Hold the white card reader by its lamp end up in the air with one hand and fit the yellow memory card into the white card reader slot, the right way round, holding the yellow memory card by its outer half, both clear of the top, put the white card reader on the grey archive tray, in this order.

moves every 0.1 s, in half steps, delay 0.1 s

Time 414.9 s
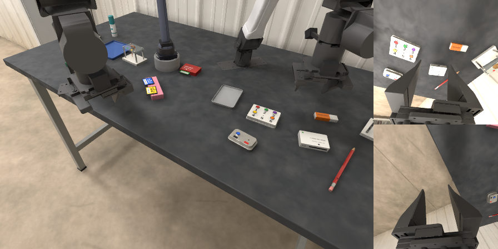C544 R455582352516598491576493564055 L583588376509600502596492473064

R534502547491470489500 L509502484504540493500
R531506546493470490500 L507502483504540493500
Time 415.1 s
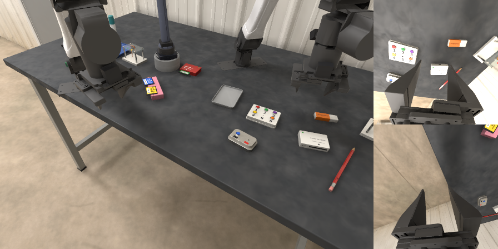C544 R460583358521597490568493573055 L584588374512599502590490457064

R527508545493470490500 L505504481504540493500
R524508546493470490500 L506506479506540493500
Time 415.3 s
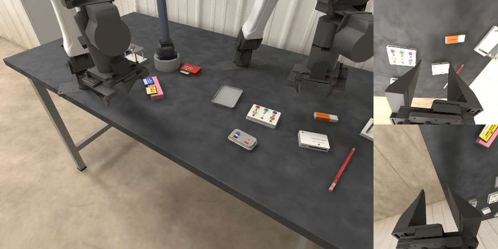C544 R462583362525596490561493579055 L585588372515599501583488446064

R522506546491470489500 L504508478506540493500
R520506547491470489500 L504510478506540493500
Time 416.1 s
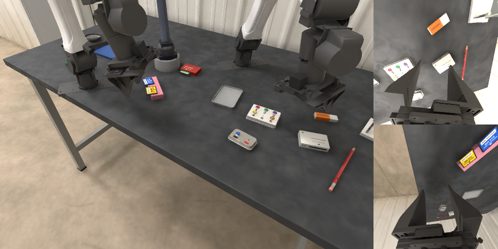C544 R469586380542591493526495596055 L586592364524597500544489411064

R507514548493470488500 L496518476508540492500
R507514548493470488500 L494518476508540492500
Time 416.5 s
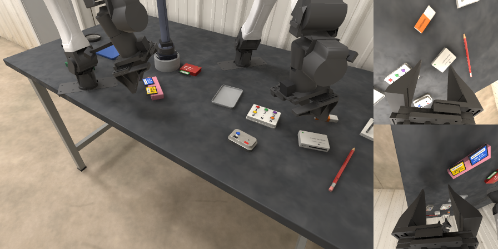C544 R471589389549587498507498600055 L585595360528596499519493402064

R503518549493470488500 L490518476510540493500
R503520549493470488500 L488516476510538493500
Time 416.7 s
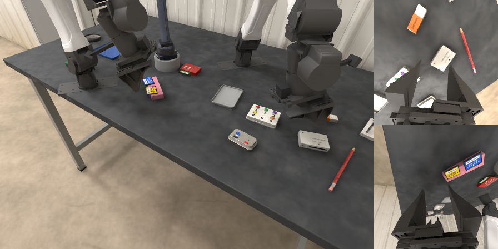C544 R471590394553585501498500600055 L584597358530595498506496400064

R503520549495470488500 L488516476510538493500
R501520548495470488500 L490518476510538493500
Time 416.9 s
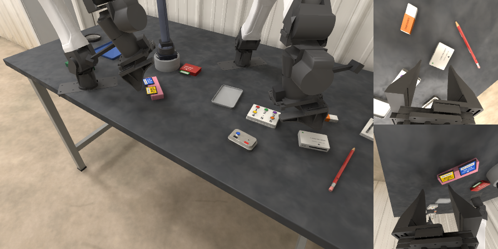C544 R471592398556583505488502599055 L583598355532595498493500400064

R498516543495474488500 L491516481508534492500
R497512532496480491500 L492512485508528494500
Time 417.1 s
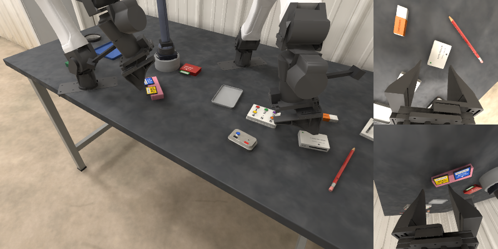C544 R471594403558581508480504598055 L582600353534594496482503402064

R499508518498486493500 L494508492505516495500
R500504508
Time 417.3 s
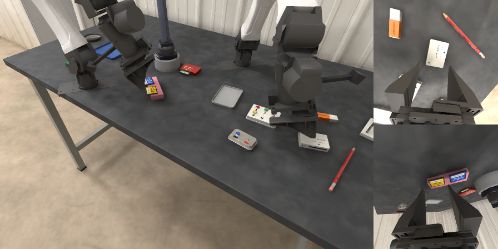C544 R471594404559580510476505597055 L581601352535594496476505403064

hold
R501500502 L501502498500502500500
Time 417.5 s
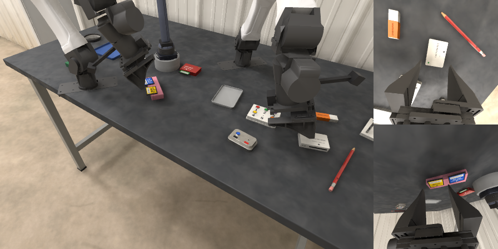C544 R471595405560579511475506597055 L581601352536593496475506403064

hold
L498502499
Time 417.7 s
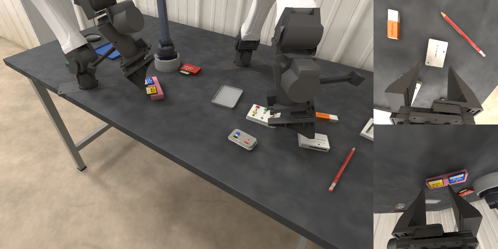C544 R471595405560579511475506597055 L581601352536593496475505403064

R501506502 L496508501
R503516503501498498500 L494518500
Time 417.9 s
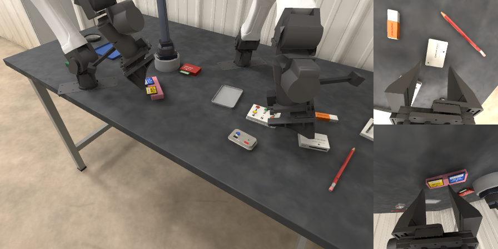C544 R471595405560579511475506597055 L581601352536593496474506403064

R505522504499498498500 L492526500
R507524504499498498500 L492528500501498498500
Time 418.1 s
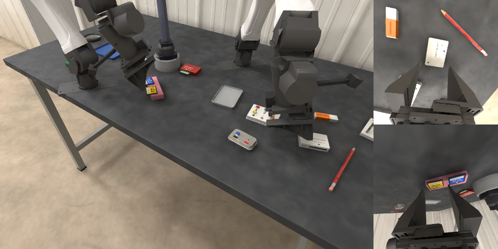C544 R471597405560579511474506596055 L580603352536593496474506404064

R510524503 L494528500
R510526503501500498500 L498528501
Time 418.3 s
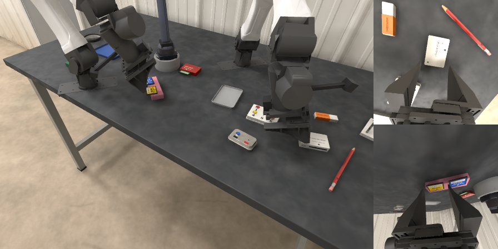C544 R472599406561579511474507596055 L579606352536593496475506403064

R510524503 L499528502
R510522503 L500524500
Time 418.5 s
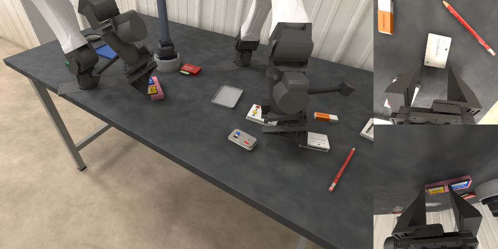C544 R473601406561578511474507596055 L579608353536593497475506403064

R508514502 L500516500
R504508501
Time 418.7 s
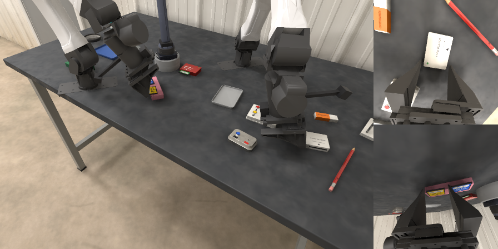C544 R474603406561578511474507596055 L579610353536593497475506403064

hold
hold
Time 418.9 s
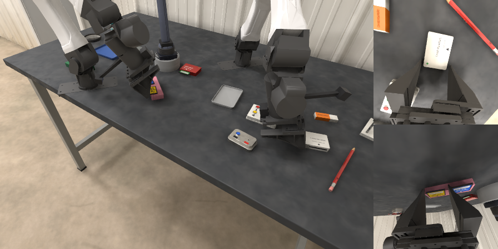C544 R474604406561578511474507596055 L579611353536593496475506403064

R500500500500500500460 L502502501498500499460
R500500500500500500460 L502502501498500499460
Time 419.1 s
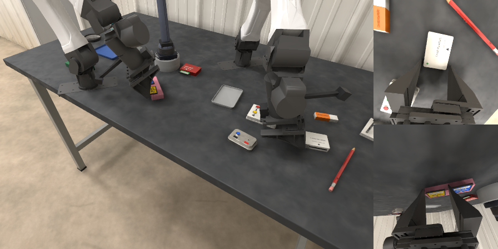C544 R474604406561578511474507596046 L579611353536593496475506403055

R500500500500500500460 L500500500500500500460
R500500500500500500490 L500500500500498500490
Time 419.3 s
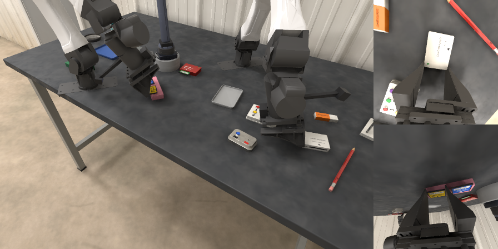C544 R474604406561578511474507596042 L579611353536593496475506403049

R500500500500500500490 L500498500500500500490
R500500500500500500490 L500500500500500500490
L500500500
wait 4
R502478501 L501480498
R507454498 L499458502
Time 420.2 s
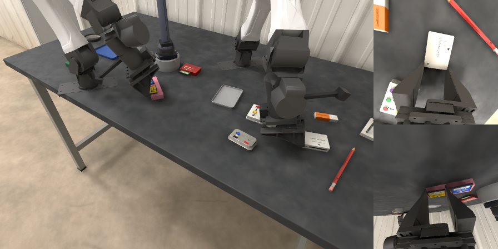C544 R474603406561578511474507596042 L579611353536593496475506403049

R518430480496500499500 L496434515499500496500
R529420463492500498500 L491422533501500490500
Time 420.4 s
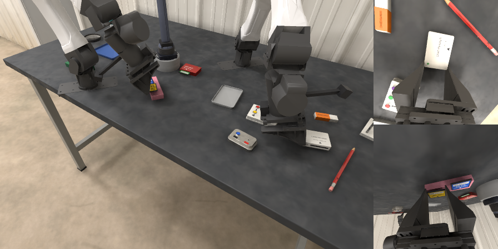C544 R475598405561578511474507596042 L579606353536593496475506403050

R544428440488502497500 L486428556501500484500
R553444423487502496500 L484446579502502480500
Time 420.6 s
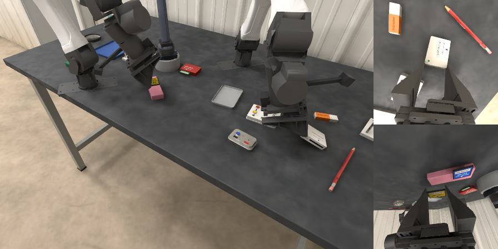C544 R478590401562578509473510596042 L578599356540592496475507403050

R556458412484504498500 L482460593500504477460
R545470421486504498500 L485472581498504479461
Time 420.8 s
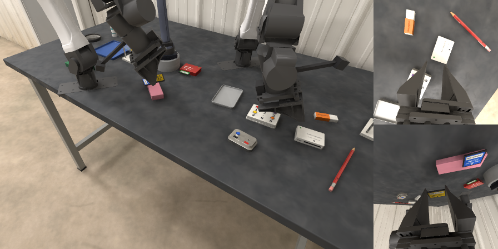C544 R482587396563577507474514596042 L577595362544590496475508404039

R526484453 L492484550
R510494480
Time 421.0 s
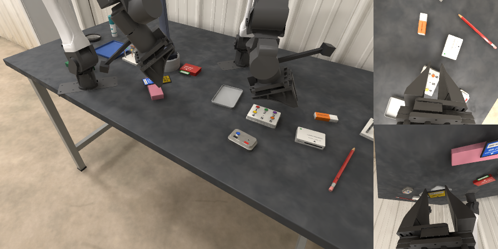C544 R488583387564577502475519595042 L575592371551586495474510404002

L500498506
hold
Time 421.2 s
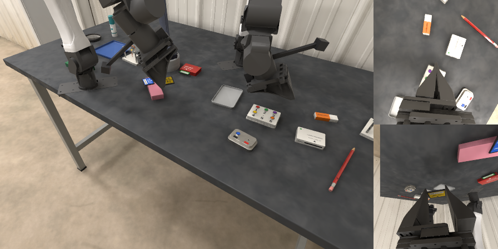C544 R488583386564576501475519595042 L575592372552585494474509404000

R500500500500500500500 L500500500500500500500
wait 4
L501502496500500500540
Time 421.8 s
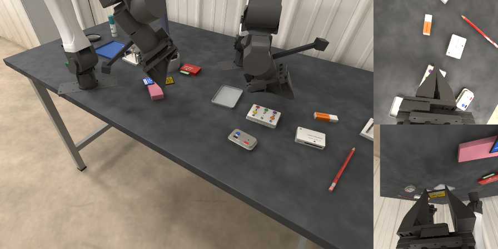C544 R488583386564576501475519595042 L575592372552585494474510404000

L505510483500502506540
L510522463503506513540
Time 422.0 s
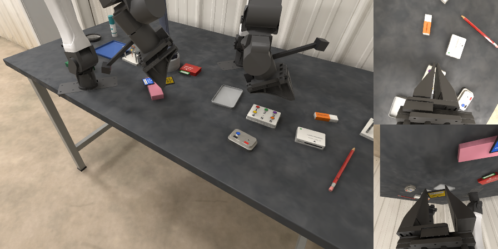C544 R488583386564576501475519595042 L575592372552585494474510404015

L517532440505512520538
L523540427504516524500
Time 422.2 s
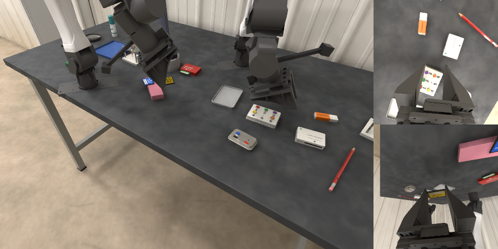C544 R488583386564576501475519595042 L576595366545589494470509405064

L521538433500514521500
L519530449499512516500
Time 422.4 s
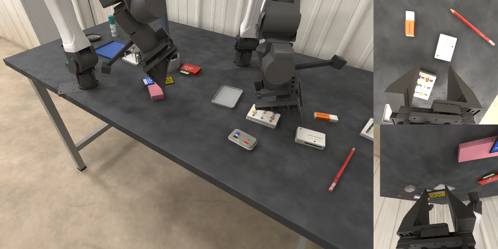C544 R488583386564576501475519595042 L578598361540591493466508406064

L512516472
L504508487
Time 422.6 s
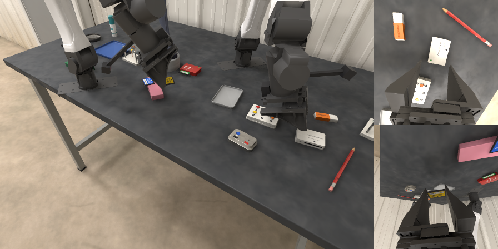C544 R488583386564576501475519595042 L580601357535593491462506408064

hold
hold
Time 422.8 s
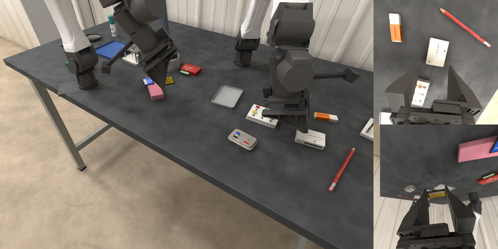C544 R488583386564576501475519595042 L580601356535593491462506408064

L498512499499502502500
L496522501
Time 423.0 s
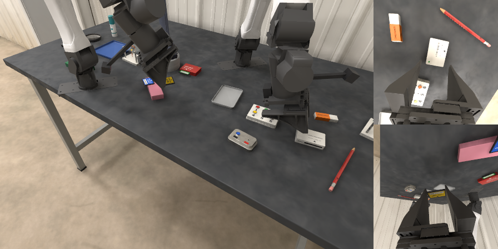C544 R488583386564576501475519595042 L580601356535593491462506408064

L494530500501502502500
L496530499
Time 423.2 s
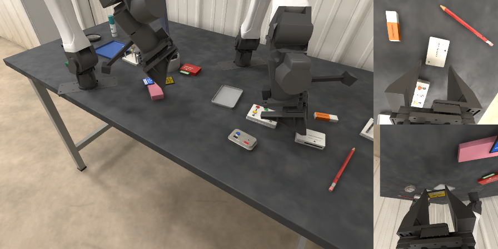C544 R488583386564576501475519595042 L579604356534594491461506408064

L498530499
L500528500
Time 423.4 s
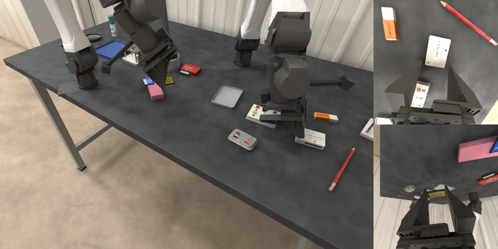C544 R488583386564576501475519595042 L579606356534594492461506408064

L498526499
L498520499
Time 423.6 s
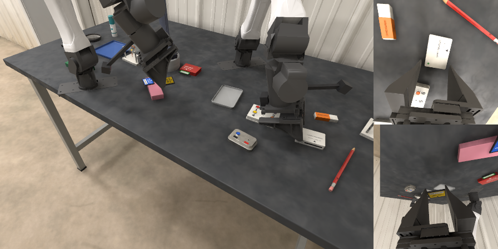C544 R488583386564576501475519595042 L579609356534594492461506408064

L500512500
L499506498
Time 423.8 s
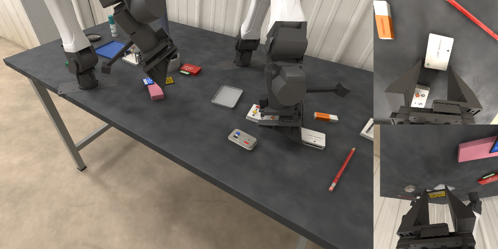C544 R488583386564576501475519595042 L580610357534594492461506408064

hold
hold
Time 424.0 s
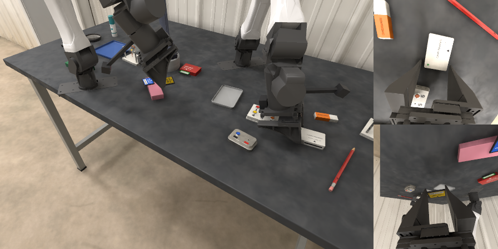C544 R488583386564576501475519595042 L579611356534594492461506408064

L498502499500502500460
L498502499500502500460
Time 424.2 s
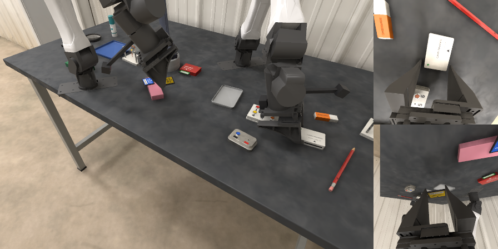C544 R488583386564576501475519595042 L579611356534594491461506408062

L500502500500500500460
L500500500500500500490
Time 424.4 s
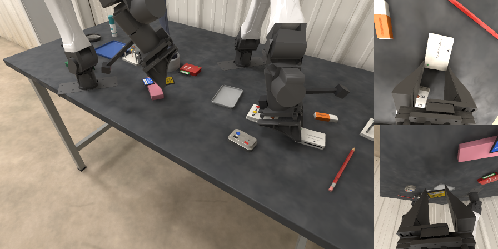C544 R488583386564576501475519595042 L579611356534594491461506408049

L498500499500500500490
L498500499500500500490
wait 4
R510494478496500501500 L501478496
R519486454492500500500 L499454498
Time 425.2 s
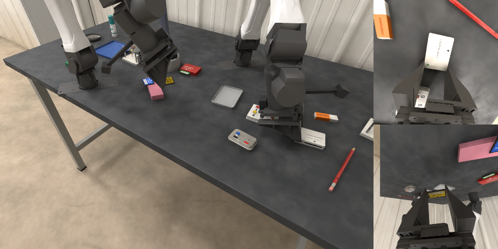C544 R489582385564577501475520595042 L579610356534594492461506408049

R531480426488500499500 L483434510498504493500
R535480404484502499500 L467428530496506486500
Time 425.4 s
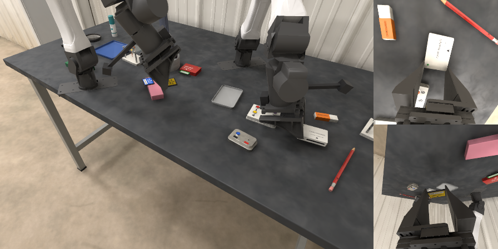C544 R491581380565576499475523594042 L579606356534594491461506408049

R536480388481502501500 L447436547491510479500
R533482383481502501500 L436452559487514471500
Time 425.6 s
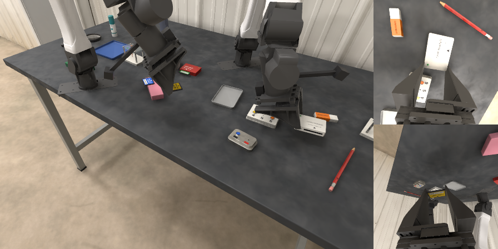C544 R495579368565576493476530592042 L573598361540591487458506410049

R532486380482500503500 L428464563485518471500
R531490382482498505500 L421466559483522472500
